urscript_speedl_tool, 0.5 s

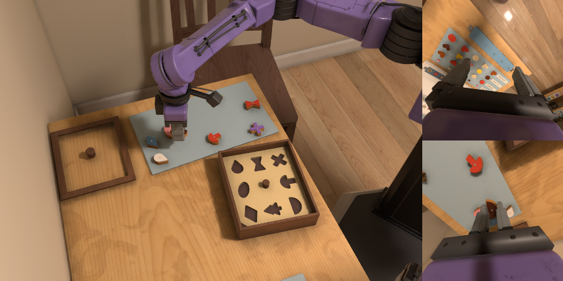R -77 825 656, 0 100 0, 1 0 -100, 21. L 319 666 187, 0 100 0, 80 0 -59, 94. Base. Camera 1694, 0 80 61, 100 0 0

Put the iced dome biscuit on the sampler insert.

speedl(in_tool([0.044, 0.032, -0.043, 0.00, 0.00, -0.41]), a=5) # right
rq_move(212) # right
speedl(in_tool([0.000, 0.000, 0.000, 0.00, 0.00, 0.00]), a=5) # left
rq_move(0) # left
set_base([0.000, 0.000, 0.000])
